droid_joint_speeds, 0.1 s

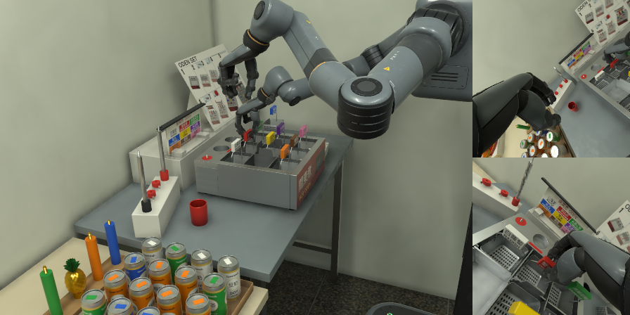R joints 47 24 -62 79 18 -61 60, 657 -8 181, 4 -2 -100, 99 16 4, 12, tips 17 32 124, 25 61 124, 6 59 125, -14 43 56. L joints 11 71 -2 136 56 -83 45, 507 289 420, 0 0 -100, -100 3 0, 28, tips 17 -25 124, 25 -69 124, 6 -69 125, -13 -40 66. Torso joints 786. Base. Camera -64 1277 741, 47 -78 -40, -87 -50 -5

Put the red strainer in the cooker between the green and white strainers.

[0.00, 0.00, 0.00, 0.00, 0.00, 0.00, 0.00, 0.78, 0.000, -0.051, 0.001, 0.011, 0.040, 0.001, 0.000, 0.060, 0.000, -0.001, -0.010, 0.021, 0.00, 0.00, 0.00, 0.00, 0.00, 0.00, 0.00, 0.72, 0.000, 0.000, 0.000, 0.000, 0.000, 0.000, 0.000, 0.000, 0.000, 0.000, 0.000, 0.000, 0.000, 0.000, 0.000, 0.00]
